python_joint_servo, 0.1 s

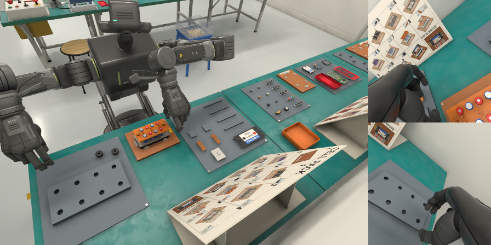R joints 142 74 -84 105 89 -91 31, 524 -381 147, 1 0 -100, 100 0 1, 38, tips 15 20 125, 24 74 125, 6 73 125, -10 40 66, -21 39 59. L joints 135 19 -85 100 79 -92 80, 557 2 106, -1 -1 -100, -100 -1 1, 33, tips 16 -13 112, 16 -79 111, 6 -44 74, -10 -41 66, -21 -39 60. Torso joints 74. Base. Camera 960 -217 639, -55 37 -75, 50 86 5
right.servo_j([2.483, 1.292, -1.463, 1.831, 1.545, -1.583, 0.533])
right.gripper.move(0.038)
right.move_thumb(0.015, 0.020, 0.125)
right.move_index(0.024, 0.074, 0.125)
right.move_middle(0.006, 0.073, 0.125)
right.move_ring(-0.010, 0.040, 0.066)
right.move_little(-0.021, 0.039, 0.059)
left.servo_j([2.365, 0.340, -1.485, 1.741, 1.375, -1.613, 1.400])
left.gripper.move(0.033)
left.move_thumb(0.016, -0.013, 0.112)
left.move_index(0.016, -0.079, 0.111)
left.move_middle(0.006, -0.044, 0.074)
left.move_ring(-0.010, -0.041, 0.066)
left.move_little(-0.021, -0.039, 0.060)
torso.move(0.074)
base.move(0.000, 0.000, 0.000)

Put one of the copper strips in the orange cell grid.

right.servo_j([2.484, 1.293, -1.462, 1.830, 1.546, -1.583, 0.532])
right.move_thumb(0.015, 0.020, 0.124)
right.move_middle(0.006, 0.074, 0.125)
right.move_ring(-0.010, 0.040, 0.067)
left.servo_j([2.320, 0.431, -1.506, 1.723, 1.325, -1.563, 1.294])
left.gripper.move(0.035)
left.move_thumb(0.015, -0.013, 0.112)
left.move_index(0.015, -0.080, 0.111)
left.move_little(-0.021, -0.039, 0.059)
